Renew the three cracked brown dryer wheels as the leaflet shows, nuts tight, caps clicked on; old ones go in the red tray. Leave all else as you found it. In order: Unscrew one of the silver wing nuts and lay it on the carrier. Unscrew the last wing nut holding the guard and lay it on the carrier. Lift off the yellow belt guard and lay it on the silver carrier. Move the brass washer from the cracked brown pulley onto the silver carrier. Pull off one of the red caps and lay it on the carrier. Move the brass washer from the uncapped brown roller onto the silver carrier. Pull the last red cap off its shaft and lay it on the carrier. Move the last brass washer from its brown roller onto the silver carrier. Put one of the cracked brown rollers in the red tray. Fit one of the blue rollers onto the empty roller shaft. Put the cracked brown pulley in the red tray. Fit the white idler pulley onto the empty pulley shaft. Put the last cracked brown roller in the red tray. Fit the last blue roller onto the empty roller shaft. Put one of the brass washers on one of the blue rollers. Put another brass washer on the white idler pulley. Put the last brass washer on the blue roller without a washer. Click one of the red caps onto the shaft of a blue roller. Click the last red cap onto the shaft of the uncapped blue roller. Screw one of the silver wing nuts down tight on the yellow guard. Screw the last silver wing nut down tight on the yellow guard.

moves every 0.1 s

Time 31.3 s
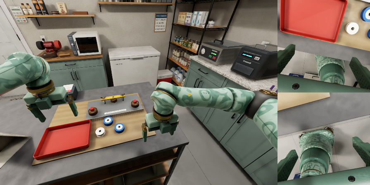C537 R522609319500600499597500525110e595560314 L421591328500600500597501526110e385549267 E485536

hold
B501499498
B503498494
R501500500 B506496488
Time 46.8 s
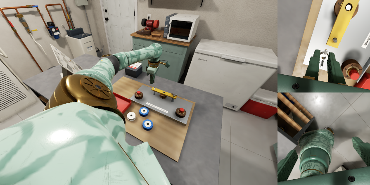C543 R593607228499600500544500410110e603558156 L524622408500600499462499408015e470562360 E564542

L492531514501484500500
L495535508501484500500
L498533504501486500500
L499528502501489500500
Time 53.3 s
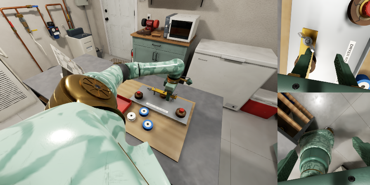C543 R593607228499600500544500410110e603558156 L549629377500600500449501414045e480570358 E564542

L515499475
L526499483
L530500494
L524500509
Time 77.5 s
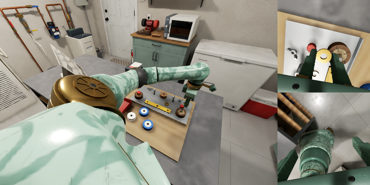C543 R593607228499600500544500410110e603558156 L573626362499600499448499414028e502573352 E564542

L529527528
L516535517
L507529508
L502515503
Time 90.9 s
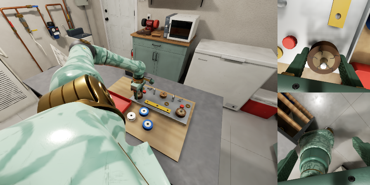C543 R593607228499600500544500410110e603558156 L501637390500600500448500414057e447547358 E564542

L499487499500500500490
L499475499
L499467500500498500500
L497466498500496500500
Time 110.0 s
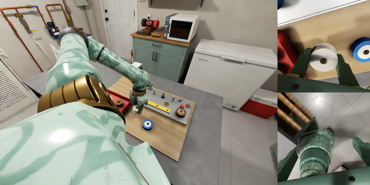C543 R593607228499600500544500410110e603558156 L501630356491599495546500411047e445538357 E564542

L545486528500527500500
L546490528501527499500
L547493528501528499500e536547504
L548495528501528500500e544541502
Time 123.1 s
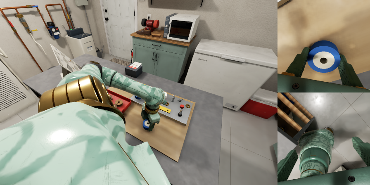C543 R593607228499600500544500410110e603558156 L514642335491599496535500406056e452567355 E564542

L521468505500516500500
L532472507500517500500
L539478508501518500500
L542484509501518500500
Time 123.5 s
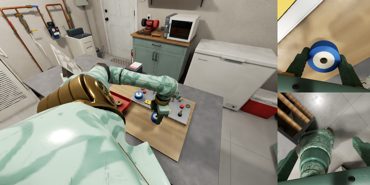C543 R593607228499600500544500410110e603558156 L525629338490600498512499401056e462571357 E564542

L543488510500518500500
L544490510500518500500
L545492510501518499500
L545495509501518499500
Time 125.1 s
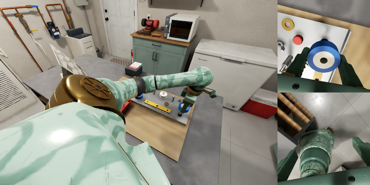C543 R593607228499600500544500410110e603558156 L564625352492600505449500414056e498583348 E564542

L498510501
L500512500
L500515500
L499518500
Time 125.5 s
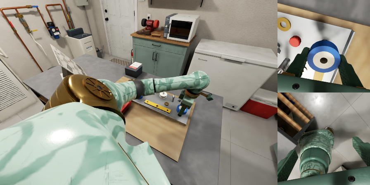C543 R593607228499600500544500410110e603558156 L563631353491599505449500414056e497586347 E564542

L500519500
L500517500500500499513e499511492
L500510500e499508494
L499503500500500500500
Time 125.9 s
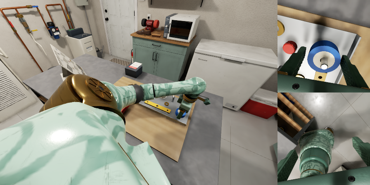C543 R593607228499600500544500410110e603558156 L563638353492600505449500414069e496590344 E564542

hold
L500496500
L500481500
L503466502499500499489
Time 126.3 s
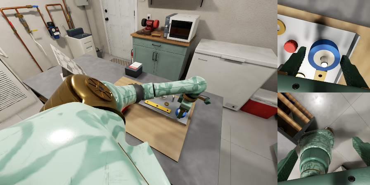C543 R593607228499600500544500410110e603558156 L563635353491599505449500414069e496588345 E564542

L515469515499500498500
L529481529498500497479
L537497534497500496500
L536511533498500496494
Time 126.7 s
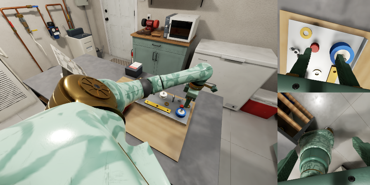C543 R593607228499600500544500410110e603558156 L572626362495600502449499414048e507582345 E564542

L525524524499500496500
L514529513500500496500
L506520506
hold
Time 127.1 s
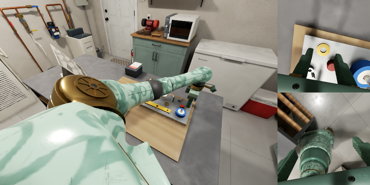C543 R593607228499600500544500410110e603558156 L581636371499600500449499414042e516580340 E564542

L500501500
L500500500500500499500
L500500500
hold
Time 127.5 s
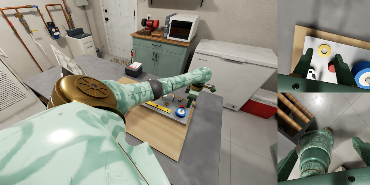C543 R593607228499600500544500410110e603558156 L581637371500600500449500414042e516581340 E564542

L499501500
L500506499
L500512499
L500512499
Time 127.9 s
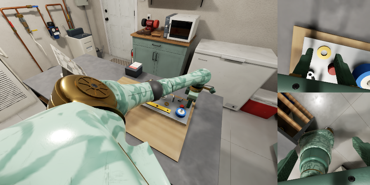C543 R593607228499600500544500410110e603558156 L582639371500600500449500414042e516581340 E564542

L500509499
L499504500
hold
hold
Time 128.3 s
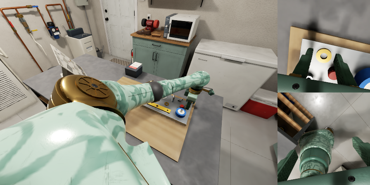C543 R593607228499600500544500410110e603558156 L581642371500600500449500414042e516582339 E564542

L500500500500500500460
L500500500500500500460
L500500499500500500472
hold
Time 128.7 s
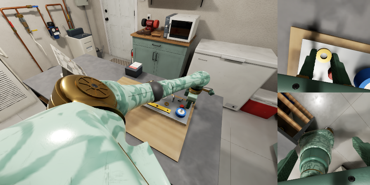C543 R593607228499600500544500410110e603558156 L582642371500600500449500414028e517582339 E564542

L499497500
L498483499
L496467496
L489459489
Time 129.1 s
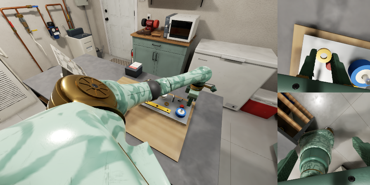C543 R593607228499600500544500410110e603558156 L580633369501600500449501414028e514581341 E564542

L481459483
L473467475
L468477470
L468487470
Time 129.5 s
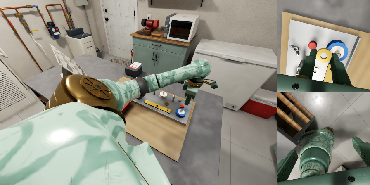C543 R593607228499600500544500410110e603558156 L569620358501600501449502414028e501583347 E564542

L473494474
L484498484
hold
hold
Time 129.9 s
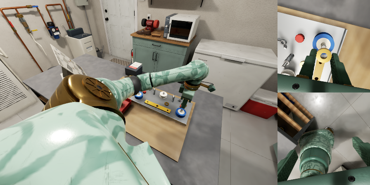C543 R593607228499600500544500410110e603558156 L563619353500600500449500414028e493582350 E564542

hold
L499511500
L500523500e499517490
L500523500e500517489
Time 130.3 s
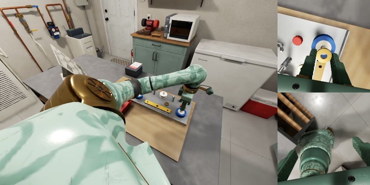C543 R593607228499600500544500410110e603558156 L563625353500600499449499414028e493585348 E564542

L500515500
L499511500
L499511500
L500511499
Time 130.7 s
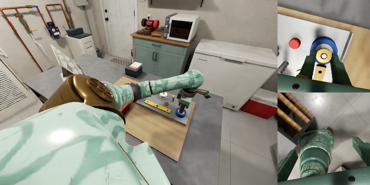C543 R593607228499600500544500410110e603558156 L563631353500600500449500414028e493589346 E564542

L500510500500501500512
L500505500
L499501500
hold
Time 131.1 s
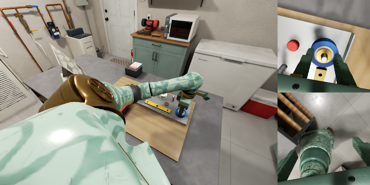C543 R593607228499600500544500410110e603558156 L563633353500600500448500415040e493590345 E564542

L499498500
L496488504
L492480511
L483485524
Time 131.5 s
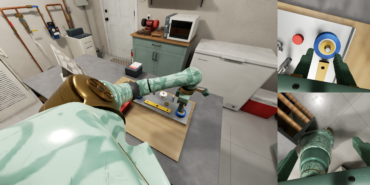C543 R593607228499600500544500410110e603558156 L561628356500600500448500415040e491588347 E564542

L475495535e480494508
L472505539e479499504
L474512537e481502502
L481519527
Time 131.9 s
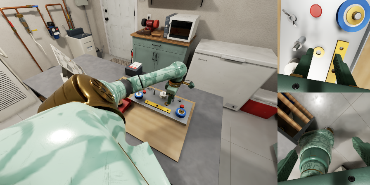C543 R593607228499600500544500410110e603558156 L550631372500600499448500414040e483586349 E564542

L488523516
L494515507
L498505501
hold
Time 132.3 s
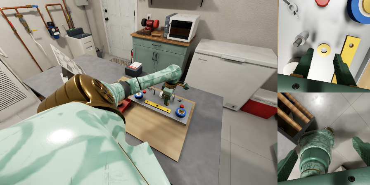C543 R593607228499600500544500410110e603558156 L547636375500600500448500415040e481588348 E564542

hold
hold
hold
L500499499
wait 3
L501507500
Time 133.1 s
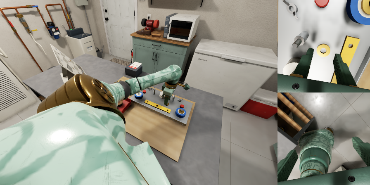C543 R593607228499600500544500410110e603558156 L547636375500600500448500415040e481588348 E564542

L501513500500499500500
L501513499
L500509499
hold
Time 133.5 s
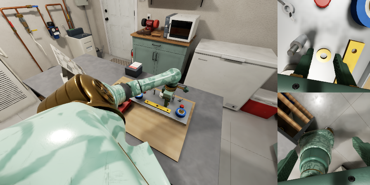C543 R593607228499600500544500410110e603558156 L548641375500600500449500414040e482590347 E564542

L499501500
hold
L500500500501500500460
L500499500
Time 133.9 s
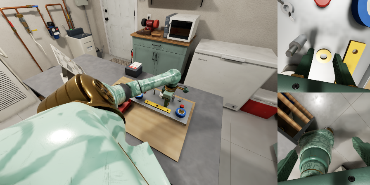C543 R593607228499600500544500410110e603558156 L548642375500600500449500414029e481591347 E564542

hold
hold
L500489501
L499472502
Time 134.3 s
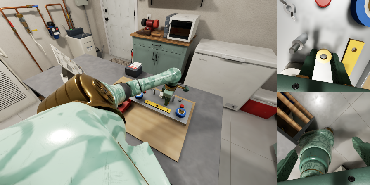C543 R593607228499600500544500410110e603558156 L548640375500600501449500414028e481590347 E564542

L497459509
L494455520
L492463529e505480511
L492477534499500500500e508487506
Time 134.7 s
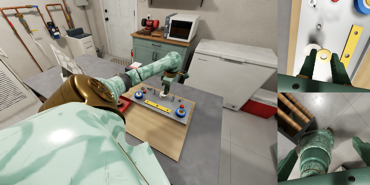C543 R593607228499600500544500410110e603558156 L545622385500600500449500414028e482581353 E564542

L493489527
L497496513
L499499503
hold
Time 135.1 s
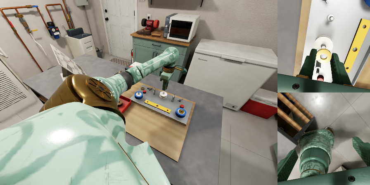C543 R593607228499600500544500410110e603558156 L544620390500600500449500414028e483579354 E564542

hold
L500513500
L500524500
L500522500
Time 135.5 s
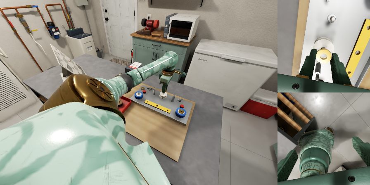C543 R593607228499600500544500410110e603558156 L544625390500600500449500414028e484581352 E564542

L499515500
L499511499
L499510499
L500508500
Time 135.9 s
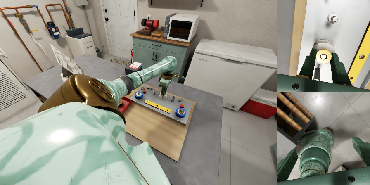C543 R593607228499600500544500410110e603558156 L544632390500600500449500414028e484584351 E564542

L500505500500500500512
L500502500
hold
hold
L499498500
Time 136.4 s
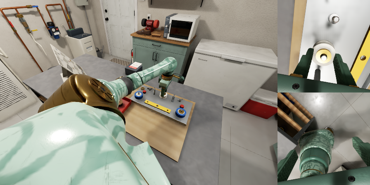C543 R593607228499600500544500410110e603558156 L544633390500600500449500414040e484584351 E564542

L495485503
L487472508
L472476518
L460488526
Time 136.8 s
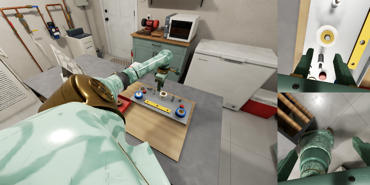C543 R593607228499600500544500410110e602558156 L538625395500600500449500414040e479580354 E564542

L454497530500500500500e475493504
L454502531
L455510530
L458517528
